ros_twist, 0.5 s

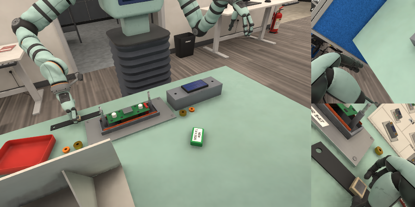R 399 -418 857, -1 0 -100, 100 0 -1, 23, tips 14 15 91, 14 64 91, 5 36 61. L 414 328 1054, 0 0 -100, -100 0 0, 81, tips 13 10 103, 18 -89 104, 3 -90 105. Base. Camera 1010 -301 1293, -75 27 -60, 40 91 -9

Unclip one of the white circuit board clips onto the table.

right_twist: {linear: {x: 0.000, y: 0.000, z: 0.041}, angular: {x: 0.00, y: 0.00, z: 0.00}}
right_gripper: {position: 0.023}
right_thumb: {thumb_x: 0.000, thumb_y: 0.000, thumb_z: -0.002}
right_index: {index_x: 0.000, index_y: 0.000, index_z: 0.000}
right_middle: {middle_x: 0.000, middle_y: 0.000, middle_z: 0.002}
left_twist: {linear: {x: 0.000, y: 0.000, z: 0.000}, angular: {x: 0.00, y: 0.00, z: 0.00}}
left_gripper: {position: 0.081}
left_thumb: {thumb_x: 0.000, thumb_y: 0.000, thumb_z: 0.000}
left_index: {index_x: 0.000, index_y: 0.000, index_z: 0.000}
left_middle: {middle_x: 0.000, middle_y: 0.000, middle_z: 0.000}
cmd_vel: {linear: {x: 0.000, y: 0.000}, angular: {z: 0.000}}
